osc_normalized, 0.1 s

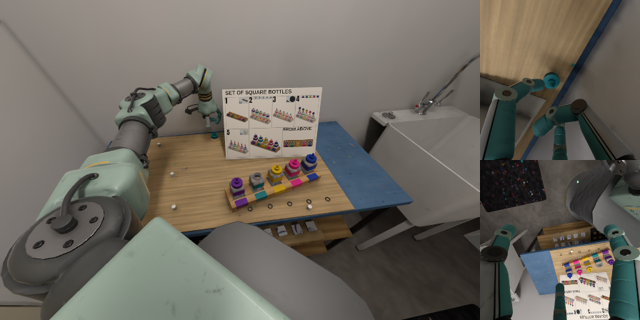R 270 -232 438, 0 0 -100, 0 100 0, 142, tips 0 -82 147, 71 41 147, -71 41 147. L 591 539 86, 10 8 -99, -11 99 7, 50, tips 0 -27 99, 31 -18 147, -31 -18 146. Base. Head 32 47. Camera 93 44 559, 57 36 -73, 54 -84 0

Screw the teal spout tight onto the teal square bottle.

[0.000, 0.000, 0.000, 0.000, 0.000, 0.000, -1.00, 0.000, 0.000, 0.000, 0.000, 0.000, 0.000, 0.000, 0.000, 0.000, 0.000, -0.001, -0.011, 0.000, 0.000, 0.000, 0.30, 0.000, 0.000, 0.000, 0.000, 0.000, 0.000, 0.000, 0.000, 0.000, 0.000, 0.000, 0.000, 0.000, 0.000]
